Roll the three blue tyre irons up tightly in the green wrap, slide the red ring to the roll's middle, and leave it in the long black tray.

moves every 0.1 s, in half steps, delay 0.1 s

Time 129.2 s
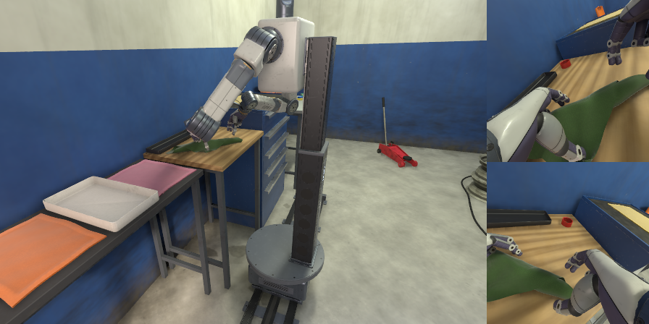C524 R484607595472596490469500595065t515507625i523587625m506587626r490540566l478539559e566580628 L448621580521594527531520407085t514504623i524404626m507404626r491460566l479461559e466561467

R474510490 L497472501t502493501i500503500m500505500
R474510490500498500500 L497472501t501499501
R473510492 L491480500496500500500t501488500i499505500m500506499r500500499l500500499
R473508492 L483488499490498498500t500498500i500503500m500502500r499500500l500500501
R474510490 L476494500489498495500t500491500i500504500m500505500r500500499l500500499
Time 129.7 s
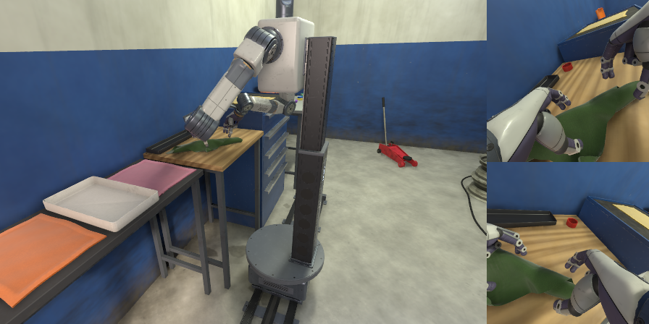C524 R476610593472596490468500595065t515507625i523587625m506587626r490540566l478539559e561581625 L447615579521594525531518407059t515489625i523414626m507415625r490460566l479461559e465560467

R474510490500498500500 L473496501487498494500t500504500i500499500m500499501r500499500l500500501
R474508490 L473498501486498496500m500499500
R473510492e475500493 L473498501486498496500r500500501
R474510490500498500500e477498493 L474500499486498496500
R477512492e481500493 L477502498486500496500
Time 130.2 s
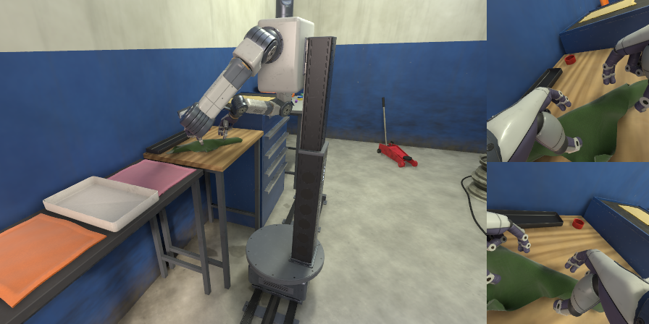C524 R470613590472596490467500594065t515507625i523587625m506587626r490540566l478539559e555581622 L440614579525596516533507406063t515492625i523414626m507414625r490460566l479461560e460557472

R483520494e488500492 L483512499490500498500
R489530495 L489522499
R495534497 L494532499
R500536500 L498536499
R502524501 L500526500
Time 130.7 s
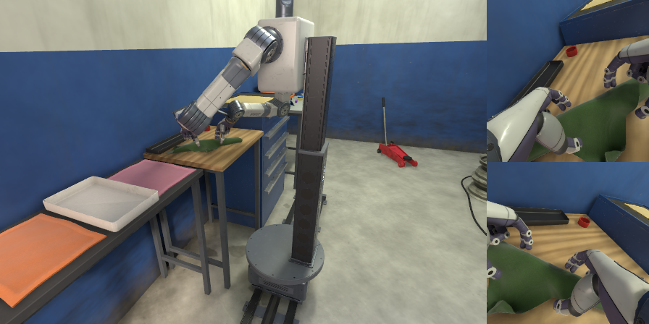C524 R467619589473596490466500594065t515507625i523587625m506587626r490540566l478539559e555581621 L437619578527596510533501406063t515492625i523414626m507414625r490460566l479461560e459558475

hold
hold
R500500500
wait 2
Rt500504500i500494501m500495500 Lt500496500i500503500m500505500
hold
Ri500495500m500495500 Lt500496500i500503500m500505500
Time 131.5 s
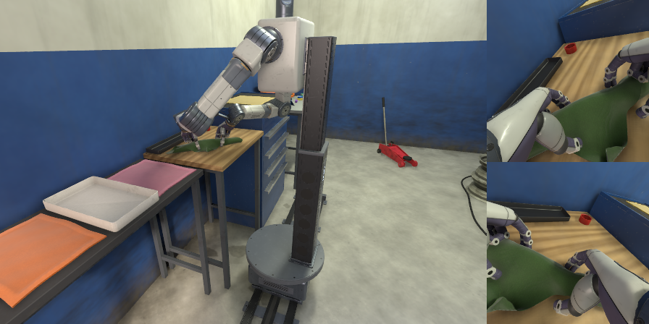C524 R467621589472596490466500594060t515509625i523584626m506584626r490540566l478539559e555581620 L437622579526596510534501406060t515491625i523415626m507417625r490460566l479461560e460559476

Rt500503500i500496500m500495500 Lt500496500i500504500m500505500
Rt500503500i500495500m500494500 Lt500496500m500505500
Rt500504500i500495500m500494500 Lt500496500i500504500m500505500
Rt500504500i500494500m500494500 Lt500496500i500505500m500505500
Rt500504500i500494500m500494500 Lt500496500i500505500m500505500
